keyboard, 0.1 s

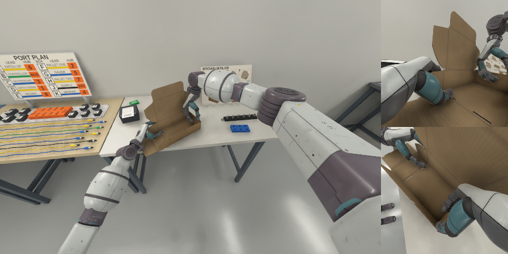R 28 559 639, 37 80 -47, -70 57 43, 39, tips 27 28 152, 29 81 152, 7 93 155. L -214 616 590, 62 55 57, 26 54 -80, 27, tips 34 -42 150, 30 -91 154, 6 -88 154. Base. Head -7 45. Camera 1483, 0 71 71, 100 0 0

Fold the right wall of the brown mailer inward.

R> f4 x11 thumb 0 -1 0 L> z15
